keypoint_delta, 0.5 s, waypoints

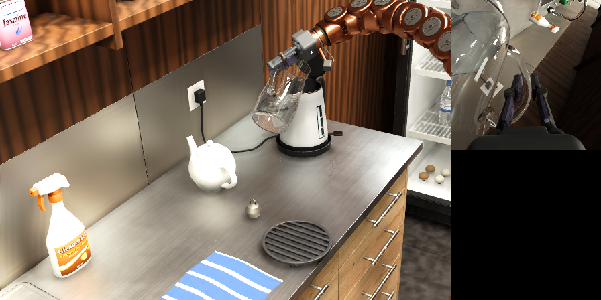R 87 650 1611, -87 39 -30, -16 -79 -59, 18. Camera 991, -4 49 87, 100 8 0

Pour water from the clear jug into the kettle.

R500496501498489487503517508
